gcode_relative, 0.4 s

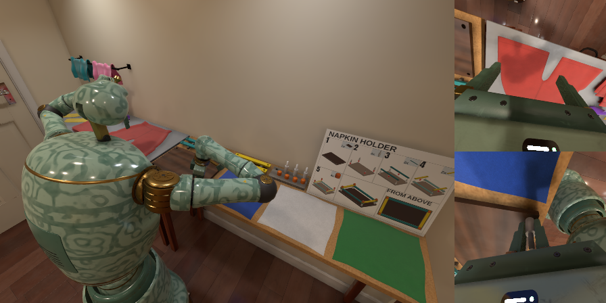R 380 -170 42, -8 20 -98, -93 -37 0, 17. L 432 355 189, 0 0 -100, 0 100 0, 110. Base. Camera -167 -610 687, 73 39 -57, 47 -88 0

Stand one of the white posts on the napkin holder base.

T1 G91 G1 X-0.7 Y-0.7 Z3.5 A0.0 B0.0 C0.0 S0.0
